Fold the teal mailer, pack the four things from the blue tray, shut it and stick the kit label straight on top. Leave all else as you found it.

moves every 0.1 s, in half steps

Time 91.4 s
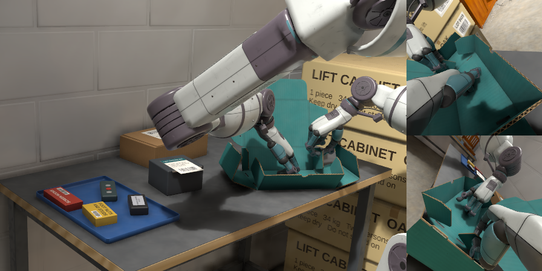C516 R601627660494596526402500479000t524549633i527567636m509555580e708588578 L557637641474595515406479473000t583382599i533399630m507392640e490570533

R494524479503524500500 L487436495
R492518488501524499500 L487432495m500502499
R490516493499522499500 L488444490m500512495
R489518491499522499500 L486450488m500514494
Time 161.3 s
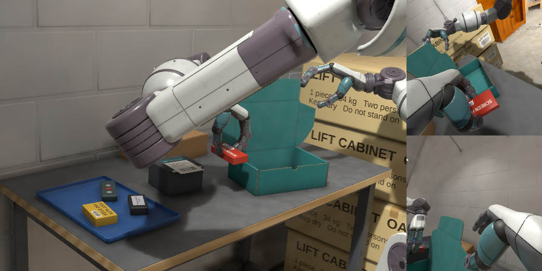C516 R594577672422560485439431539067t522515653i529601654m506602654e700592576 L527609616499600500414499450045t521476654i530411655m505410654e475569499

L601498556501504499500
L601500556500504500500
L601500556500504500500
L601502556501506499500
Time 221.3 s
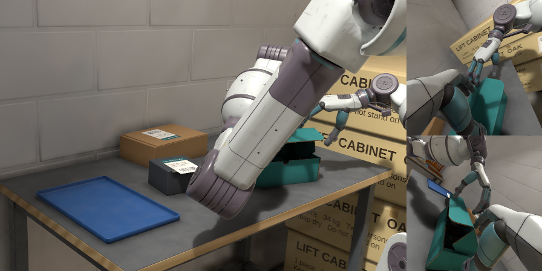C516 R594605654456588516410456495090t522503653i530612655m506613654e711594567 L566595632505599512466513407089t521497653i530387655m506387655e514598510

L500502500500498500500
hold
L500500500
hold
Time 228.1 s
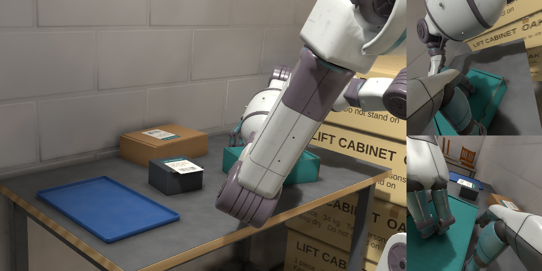C516 R552626669506599486406501466119t521486652i530630654m506630655e645562608 L567616635499600495489495401090t521497654i530386654m506386654e529604513

R498498504
R500498506
hold
Lm500503502
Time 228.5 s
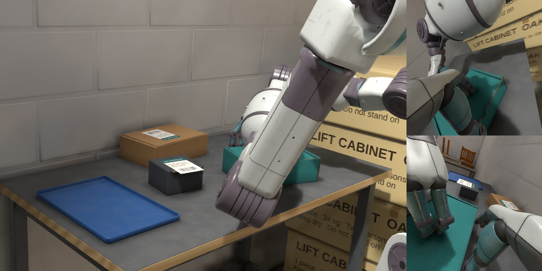C516 R552625670506599486406501466119t521486652i530630654m506630655e645562608 L567616635499600495489495401090t521497654i530387654m506387654e529604513

Li499501501
hold
R498490504t500503501i500497501m500497500 L499508499t500498500i500503500m500504501
R497474508t500506502m500499500 L499496499i500502500m500502500
R495462510t500502501i500499500 L499478499t501490500i500507500m500505500
R497466506t500504501i500498501m500497500 L500456500t501478499i500514500m500509499
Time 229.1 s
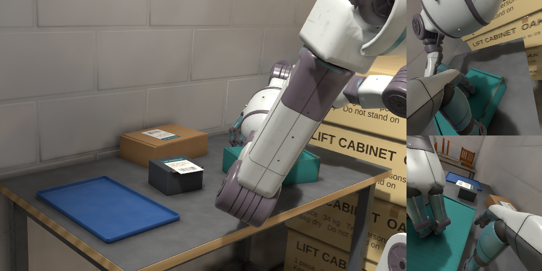C516 R551621671506599486406501466117t521490653i530627654m506629655e645561609 L567615635499600493489493401084t521494654i530390655m506389654e528604514

R500478500t500506500i500495500m500493500 L500452500t502466497i500523499m500513499e485484528
Rt500510500i500491500m500490500 L500474500t500504500i500499500m500500501e464478520
R500502497t500510500i500490500m500489500 Lt499511500i500494500m500499501e446472512
Ri500490500m500489500 L499502501t499514501i500494500m500502501e439468511
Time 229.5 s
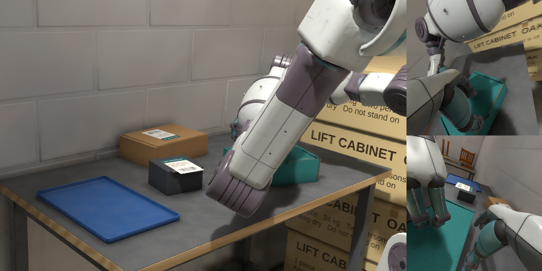C516 R551618671506599486406501466104t521496653i530620655m506621654e646560610 L567608635498600492489492401057t522477653i530402655m506396654e522600519

Ri500490500m500489500 Lt499506500i500498500m500502500e437466509
Rt500501498i500489500m500489500 Lt500504500i500497500m500499500e440466509
R504496499t500505499i500489500m500489500 L495500494506498500500t500496500i500502500m500502500e446472495
R508484500501500501500t500508500i500489500m500489500 L484498482518494502500t500491500i500507500m500506500e458492455
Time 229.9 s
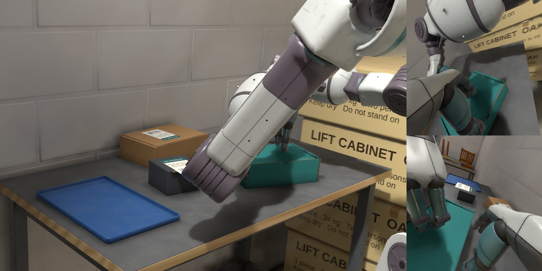C516 R551618671506599486406501466081t522504653i530605655m506605654e646560610 L566608635498600493489493401070t521487653i530396655m506396655e510593520

R513476499504500502500t500510500i500489500m500489500 L473498471530490502500t500488500i500511500m500510500
R516472496506500503500t500511500i500489500m500489500 L469496464535488503500t500489500i500511500m500511500
R521472494507500502500t500511500i500489500m500489500 L467494465537486504500t500490500i500511500m500511500
R527478494508498503500t500511500i500495500m500495500 L467496468535486505500t500491500i500511500m500511500
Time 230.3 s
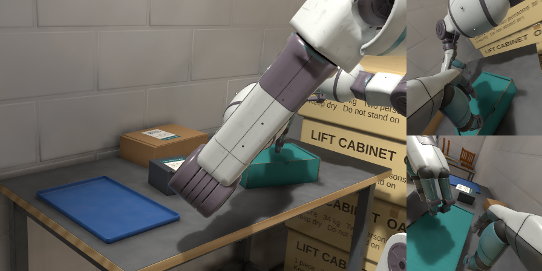C516 R554612671505599490406501466055t522516653i530591655m506591655e652562610 L560607629495599515497515401043t522474654i530410655m506409655e505595502

R529486492508498503500t500510500i500496500m500495500 L469500469535486505500t500491500i500506500m500506500
R531490493508498503500t500506500i500499500m500499500 L469500469537486507500t500497500i500506500m500506500
R533492491510500505500t501509499i500490499m500494499 L469500466537486507500t500496500m500504500
R533492491510500505500t500499500i500499500m500499500 L466498466537486507500t500496499i500505499m500503499
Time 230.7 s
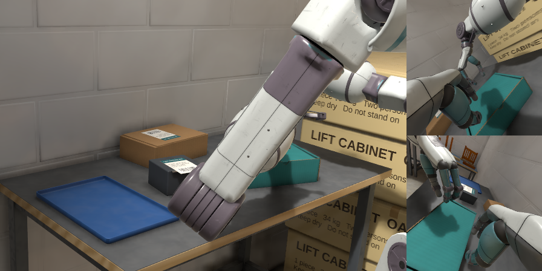C516 R560609670502600497406501465040t522526653i530586655m506587654e662566608 L553606624489592539505539408028t522467654i530418655m506418655e506598481

R534492490510498505500t500502500 L466498466538486506500t500500499i500501500
R533492491511498503500t499501500e550510492 L463500466538486506500t500499500m500501500
R533494491511498503500 L460502463537484507500
R534496493508498503500 L457500463537484507500
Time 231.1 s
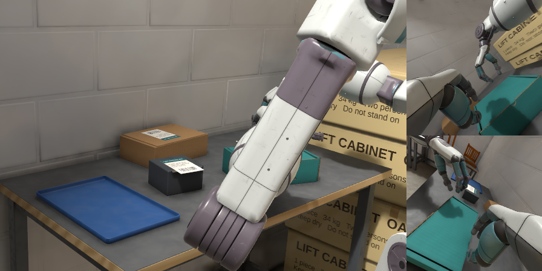C516 R567607668500600506407502464038t521528653i530587655m506586654e673569606 L546604618482578559512562422025t522465653i530419655m506419655e516600460

R534498490508498503500 L459502462535482505500e611522402
R536496491510500505500 L456502462535482505500e638524410
R534496490511500503500 L451504456534482507500e653518418
R534498490511498503500 L438508446528480507500e655510426
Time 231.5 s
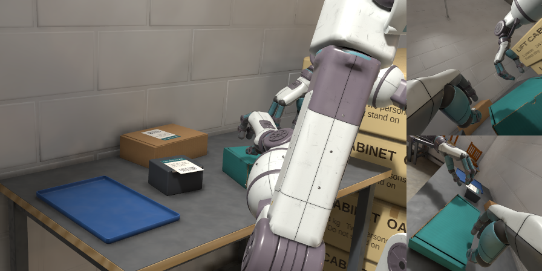C516 R574607666497599513407502464037t521529653i530587655m506586654e683572603 L537604611473562574518579441024t522464653i530419655m506419655e540604441

R533496491511498503500 L426508438521478502500e624498439
R534500490508498503500 L416512433510478499500e580488448
R533496491510498505500 L412508435503478497500e530482453
R533496491510498505500 L412508435492480494500e475472452
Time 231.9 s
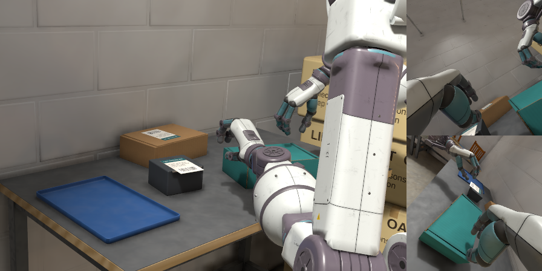C516 R581605665494598521407502463037t521529653i530587655m506586654e692574599 L520604598463555575525584452024t522464653i530419655m506419655e555602430

R534500490511500503500 L410512433483482491500e435464451
R533494491511500503500 L410506436481482491500e412456453
R527500491508498503500 L424510445482484492500
R516500496 L456504467
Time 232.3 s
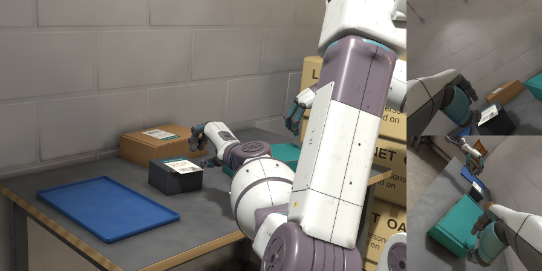C516 R587605663491596528407502462037t521529653i530587655m506586654e701576595 L503606585459565564536576446024t522464653i530419655m506419655e540594420

L485504490493496498500
R501502501 L500502500497498500500
hold
hold
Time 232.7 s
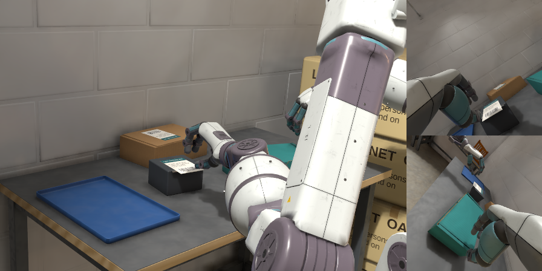C516 R588605663491596528408502462037t521529653i530587655m506586654e702576595 L501607584458567562537574445024t522464653i530419655m506419655e538593420

L499500499
hold
R500502497 L499500499
L500500497
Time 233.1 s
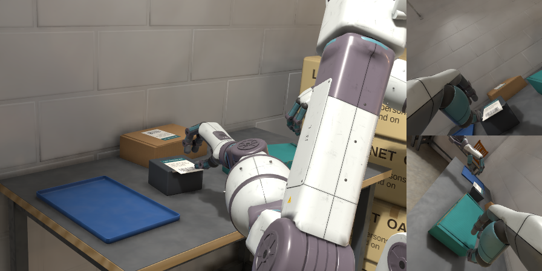C516 R588605663491596528408502462037t521529653i530587655m506586654e702576595 L501607584458567562537574445024t522464653i530419655m506419655e538593420

hold
R501500499
hold
L499502501
